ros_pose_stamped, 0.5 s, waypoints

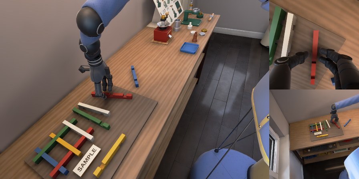R 807 18 50, 1 0 -100, 19 -98 0, 31, tips 0 -28 176, 15 26 178, -15 26 178. Camera 438 447 590, 31 -63 -71, -93 -35 -9
pose: {position: {x: 0.8068, y: 0.0181, z: 0.0495}, orientation: {x: 0.995, y: 0.097, z: 0.003, w: 0.000}}
gripper: {position: 0.0313}
thumb: {thumb_x: 0.0000, thumb_y: -0.0278, thumb_z: 0.1762}
index: {index_x: 0.0152, index_y: 0.0261, index_z: 0.1781}
middle: {middle_x: -0.0152, middle_y: 0.0259, middle_z: 0.1779}

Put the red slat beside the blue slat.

pose: {position: {x: 0.8066, y: 0.0186, z: 0.0391}, orientation: {x: 0.995, y: 0.097, z: 0.004, w: 0.000}}
gripper: {position: 0.0300}
thumb: {thumb_x: 0.0000, thumb_y: -0.0263, thumb_z: 0.1762}
index: {index_x: 0.0152, index_y: 0.0241, index_z: 0.1780}
middle: {middle_x: -0.0152, middle_y: 0.0239, middle_z: 0.1779}
